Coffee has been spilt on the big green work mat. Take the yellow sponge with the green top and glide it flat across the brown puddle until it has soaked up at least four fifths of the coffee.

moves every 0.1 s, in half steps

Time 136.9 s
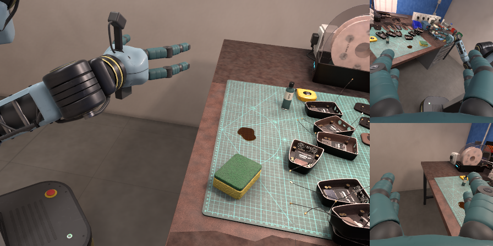C533 R485552401543507590590493458111t519434631i519566631m481566631r481434631e395581368 L459511533540521411420461455111t519566631i519434631m481434631r481566631e375539560

R497498499 L497498499
R501500497499504503500
R507504495498510507500
R519508487496522518500
R533514480496536529500
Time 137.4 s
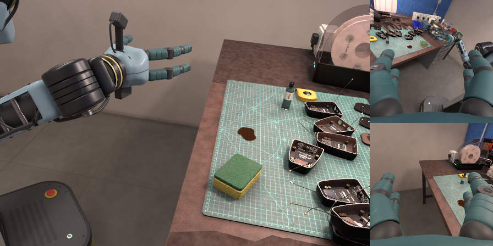C533 R487553401546509588589496454111t519434631i519566631m481566631r481434631e394581368 L459511533540521411420461455111t519566631i519434631m481434631r481566631e375539560

R547520472493550541500
R556524467492560550500
R560526466490566555500
R564526464490570555500
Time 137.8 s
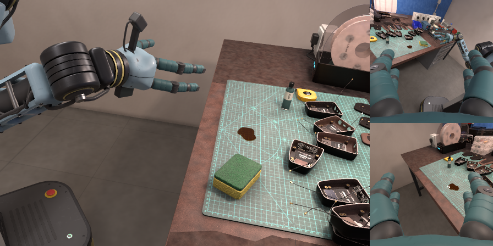C533 R495557396564526572572513432111t519434631i519566631m481566631r481434631e392577363 L459511533540521411420461455111t519566631i519434631m481434631r481566631e375539560

R566526464488570555500
R569528462488570555500
R569530462488572555500
R570534464488572555500
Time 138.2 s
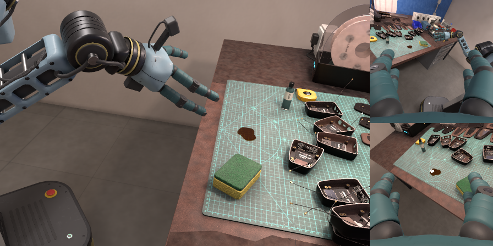C533 R506562390573551545538525411111t519434631i519566631m481566631r481434631e399569352 L459511533540521411420461454111t519566631i519434631m481434631r481566631e375539560

R568534465487572553500
R566536465487572553500
R561538468488572555500
R557542469488572555500
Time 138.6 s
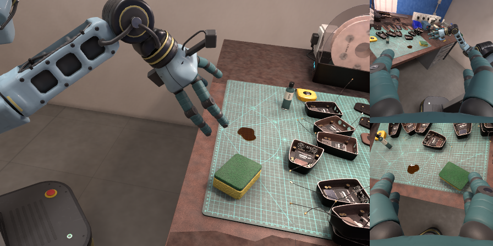C533 R516569385566574516497524403111t519434631i519566631m481566631r481434631e418561345 L459511533540521411420461454111t519566631i519434631m481434631r481566631e375539560

R555550470487570553500
R555558470487566552500
R554576468487560547500
R552594468489552540500e605394513
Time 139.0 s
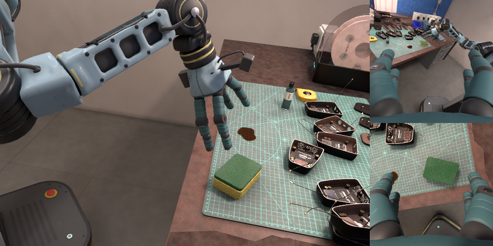C533 R524579380543590492458512410111t519434631i519566631m481566631r481434631e438548344 L459511533540521411420461454111t519566631i519434631m481434631r481566631e375539560

R544596469490542531500e587400518
R531582474494532524500e569412520
R516556479497520514500e546432515
R506530487e527460511
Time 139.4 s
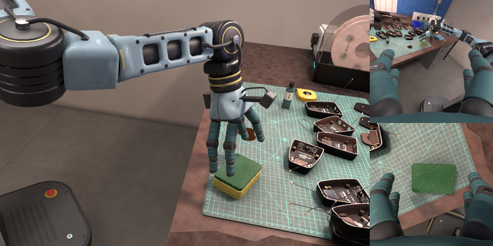C533 R530592376526595481441501420111t519434631i519566631m481566631r481434631e450535347 L460511533540521411420461454111t519566631i519434631m481434631r481566631e375539560

hold
hold
hold
R496498501500500500500
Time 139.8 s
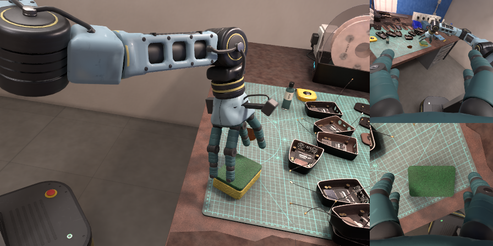C533 R531594375525595481439500421111t519434631i519566631m481566631r481434631e451533347 L459511533540521411420461454111t519566631i519434631m481434631r481566631e375539560

hold
hold
R497506499
R497520499
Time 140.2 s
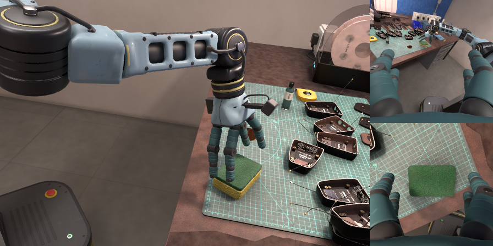C533 R531594375525595481439500421111t519434631i519566631m481566631r481434631e451532347 L459511533540521411420461454111t519566631i519434631m481434631r481566631e375539560

R499536498
R499546498
R501542497
R499532496 L496500501
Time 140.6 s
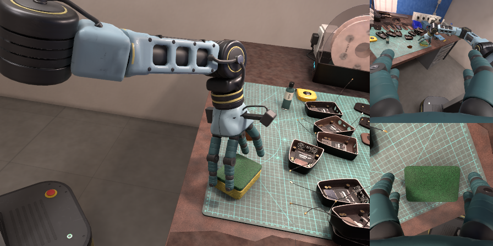C533 R531601375525595481439500421111t519434631i519566631m481566631r481434631e453528349 L459511533540521411420461454111t519566631i519434631m481434631r481566631e375539560

R499520496
hold
hold
hold
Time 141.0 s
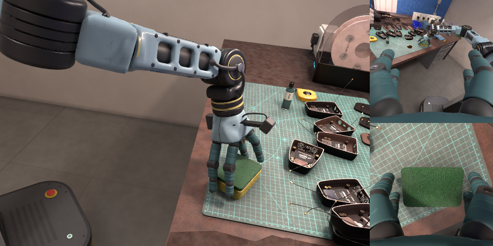C533 R531603375525595481439500421111t519434631i519566631m481566631r481434631e455525350 L459511533540521411420461454111t519566631i519434631m481434631r481566631e375539560

hold
hold
hold
hold
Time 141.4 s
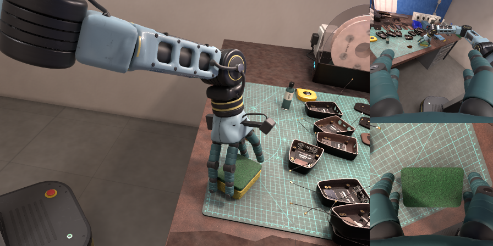C533 R531603375525595481439500421111t519434631i519566631m481566631r481434631e455525350 L459511533540521411420461454111t519566631i519434631m481434631r481566631e375539560

R491494499
hold
hold
hold
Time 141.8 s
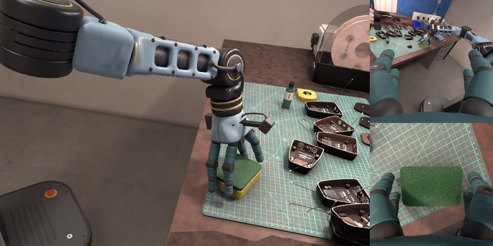C533 R531603375525595481439500421111t519434631i519566631m481566631r481434631e454528349 L459511533540521411420461454111t519566631i519434631m481434631r481566631e375539560

hold
hold
R498500501t500504500i500495500m500495500r500505500
R497500499499500498500t500512500i500488500m500488500r500512500
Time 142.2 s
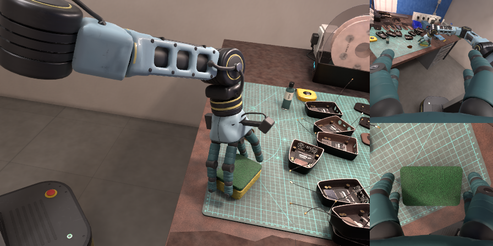C533 R531603375525595481439500421111t519435631i519565631m481565631r481435631e454527349 L459511533540521411420461454111t519566631i519434631m481434631r481566631e375539560

R497500499t500512500i500488500
Rt500511500i500489500m500489500r500511500
Rt500507500
Rt500503501i500495501m500494501r500506501
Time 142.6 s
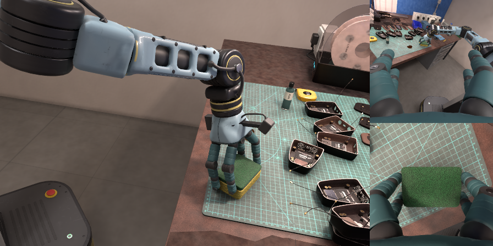C533 R531604375526595480439500421088t519449631i519552631m481553631r481447631e454527349 L459511533540521411420461454111t519566631i519434631m481434631r481566631e375539560

Rt500507501i500489501m500488501r500512501
Rt500507500i500489501
hold
Rt500506500i500491500m500491500r500509500
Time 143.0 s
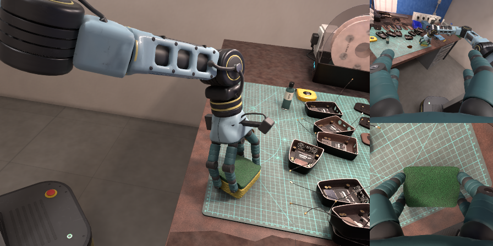C533 R531603375526595480439500421077t519453632i519547632m481547632r481453632e454527349 L459511533540521411420461454111t519566631i519434631m481434631r481566631e375539560

Rt500506500i500490500m500490500r500510500
Rt500506500m500490500
R500490506500496500500t500506500i500491500m500490500r500510500
R504480516500490500500i500493500m500493500r500507500
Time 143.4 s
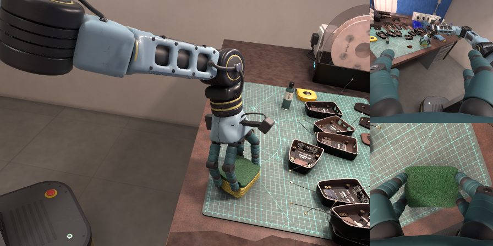C533 R531603375526595480439500421070t519456631i519543632m481544632r481456632e454526349 L459511533540521411420461454111t519566631i519434631m481434631r481566631e375539560

R510466533500480500500t500504500i500495500m500495500r500505500e517462513
R516456550500470500500i500497499r500504499e523452522
R522456562500462500500t500501499i500498499m500497499r500503499
R528466573500458500500t500501500r500503500
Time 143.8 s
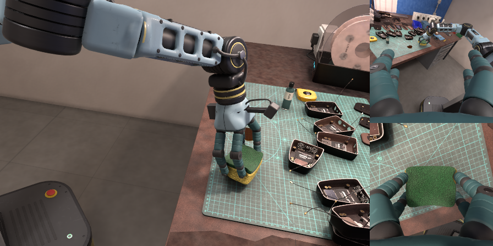C533 R534598381528595484450500414070t519458631i519543631m481544632r481456631e457520352 L459511533540521411420461454111t519566631i519434631m481434631r481566631e375539560

R530486578500456500500i500498500m500497500r500503500
R528506579503456501500
R526526571503458501500i500498500m500497500r500503500
R520540561503462501500t500502500
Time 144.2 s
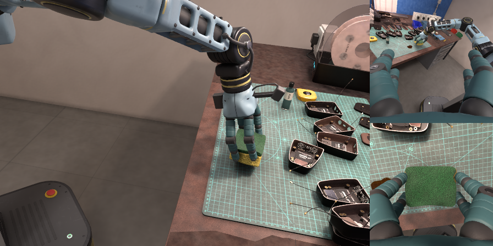C533 R539598393530595490470499404072t519456631i519545631m481546631r481454631e464512361 L459511533540521411420461454111t519566631i519434631m481434631r481566631e375539560

R514542544502468499500
R509536531502476499500
R504522518
Ri500497500
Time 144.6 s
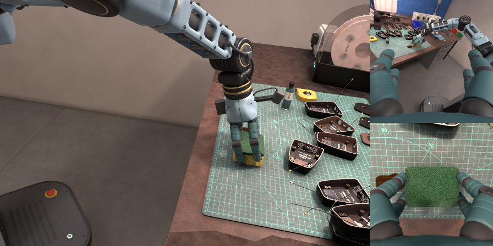C533 R541604399531595495485500401073t519456631i519546631m481547631r481454631e468512366 L459511533540521411420461454111t519566631i519434631m481434631r481566631e375539560

Rr500503500
hold
hold
hold
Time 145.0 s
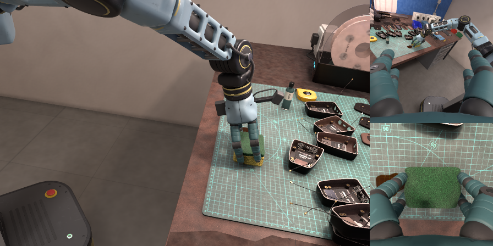C533 R541604399531595496486500401074t519456631i519547631m481548631r481454631e468512367 L459511533540521411420461454111t519566631i519434631m481434631r481566631e375539560

R499500515499498498500
R503498531499496498500
R505498549
R507498561500494500500e526486554
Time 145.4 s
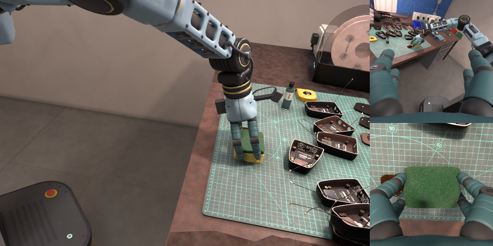C533 R542604402532595496487500401074t519456631i519547631m481548631r481454631e469511369 L459511533540521411420461454111t519566631i519434631m481434631r481566631e375539560

R508500569500494500500t500502500e527484564
R507498574502494499500e526484565
R507500574502494499500
R507498574502494499500
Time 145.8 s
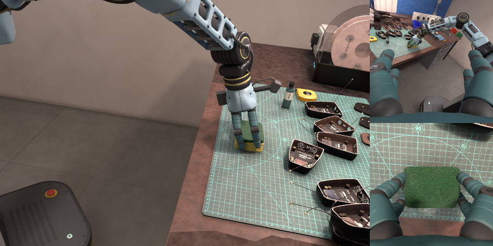C533 R543604413532595497490500401075t519456631i519547631m481548631r481454631e473509378 L459511533540521411420461454111t519566631i519434631m481434631r481566631e375539560

R507500574500492500500
R508500576500492500500
R508500576500492500500e517504566
R507500574e514498576
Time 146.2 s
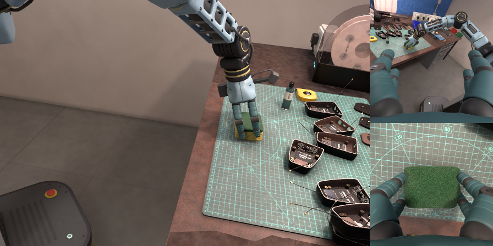C533 R545604424532595498493500400075t519456631i519547631m481548631r481454631e476509387 L459511533540521411420461454111t519566631i519434631m481434631r481566631e375539560

R505498568502494499500e511490579
R506498559e506488576
R503498539
hold
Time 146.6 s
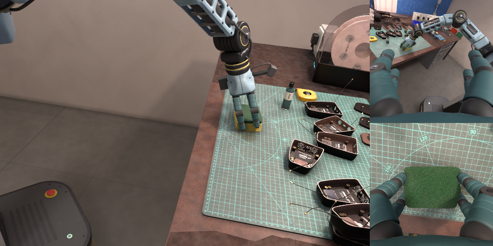C533 R546604434532595499496500400075t519456631i519547631m481548631r481454631e477507398 L459511533540521411420461454111t519566631i519434631m481434631r481566631e375539560

R499498509500498500500
R499498503
hold
hold
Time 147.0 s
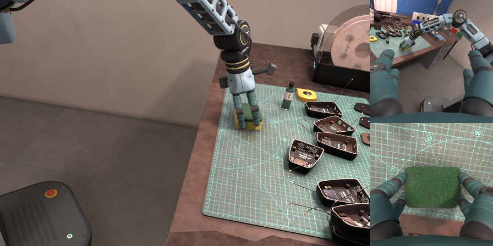C533 R546604435532595499497500400075t519456631i519547631m481548631r481454631e477507399 L459511533540521411420461454111t519566631i519434631m481434631r481566631e375539560

R497490491499504498500
R492478477499508498500
R487462452500518500500
R479450425500526500500
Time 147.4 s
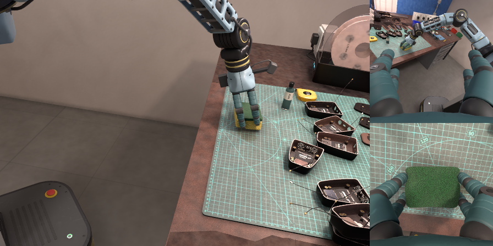C533 R546602432532595498493500400074t519456631i519547631m481548631r481453631e476505397 L459511533540521411420461455111t519566631i519434631m481434631r481566631e375539560

R472454398500532500500
R466466376500536500500
R462482365500538500500
R462492359501540502500e469474431
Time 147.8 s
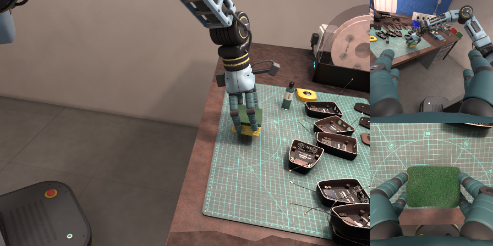C533 R542596415532594493476501403074t519456631i519547631m481547631r481453631e472498386 L459511533540521411420461455111t519566631i519434631m481434631r481566631e375539560

R461498357501540502500
R461500357499540503500
R460504359498538501500
R462512365498536501500
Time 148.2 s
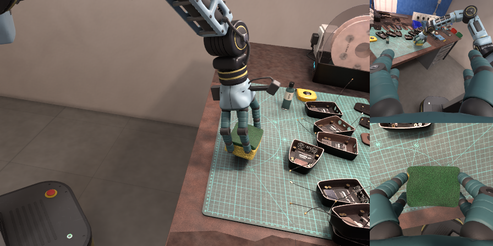C533 R536596394529595487457501410074t519456631i519546631m481547631r481453631e467494375 L459511533540521411420461455111t519566631i519434631m481434631r481566631e375539560

R467526384498534501500
R473538408498530501500
R481540435498524501500e508516497
R486534456498518501500
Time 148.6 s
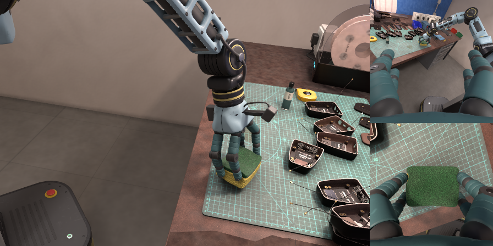C533 R532601378526595482443501418074t519456631i519546631m481547631r481453631e464496370 L459511533540521411420461454111t519566631i519434631m481434631r481566631e375539560

R493520475
R493510488
hold
hold
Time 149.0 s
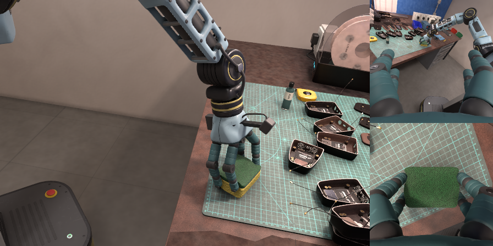C533 R531603375526595481439500421074t519456631i519546631m481547631r481453631e465497370 L459511533540521411420461454111t519566631i519434631m481434631r481566631e375539560

hold
hold
hold
hold
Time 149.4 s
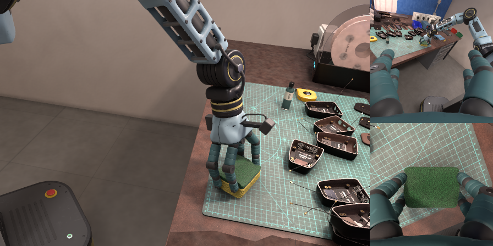C533 R531604375526595481439500421074t519456631i519546631m481547631r481453631e465497370 L459511533540521411420461454111t519566631i519434631m481434631r481566631e375539560

R499500498
hold
hold
hold
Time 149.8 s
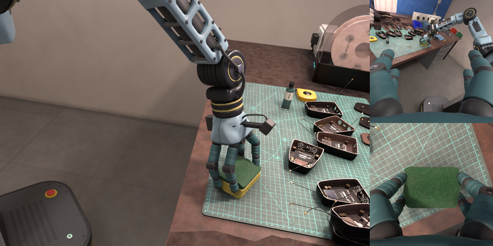C533 R532604375525595481439500421074t519456631i519546631m481547631r481453631e465497370 L459511533540521411420461455111t519566631i519434631m481434631r481566631e375539560

R498496501t500502500m500496500
Rt500496501i500502501m500501501r500498501
R498492501t500486502i500512502m500511502r500488502
R498490501t500482500i500518500m500517500r500483500
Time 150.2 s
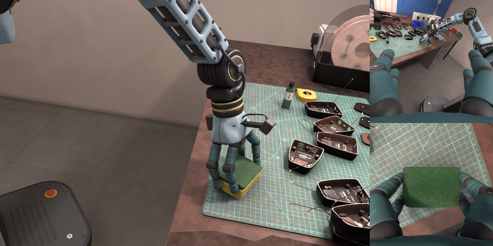C533 R532603375525595481439500421086t519449632i519551632m481552631r481448632e465497370 L459511533540521411420461455111t519566631i519434631m481434631r481566631e375539560

R496480501t500484498i500516499m500516499r500485499
R496468501t500491498i500509499m500509499r500491499
R492448503
R491432503r500499500
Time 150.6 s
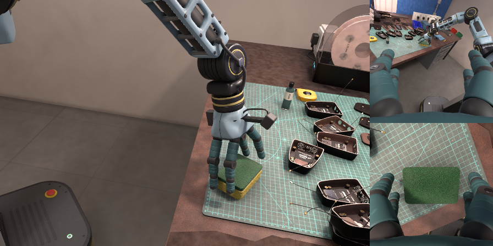C533 R531600375526595481439500421111t519434631i519566631m481566631r481434631e463495369 L459511533540521411420461455111t519566631i519434631m481434631r481566631e375539560

R486416507499494498500
R479404514497486497500e453442494
R473396518497478497500e445436494
R467396520497476497500
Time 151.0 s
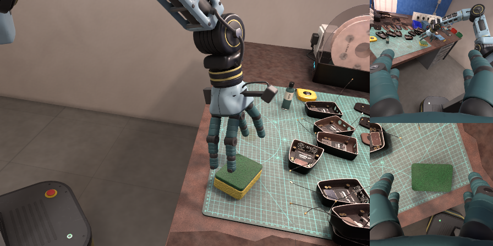C533 R529586377528594482444501417111t519433631i519566631m481566631r481433631e457486368 L459511533540521411420461455111t519566631i519434631m481434631r481566631e375539560

R471410519497478497500
R476432515497482499500
R486458509
hold
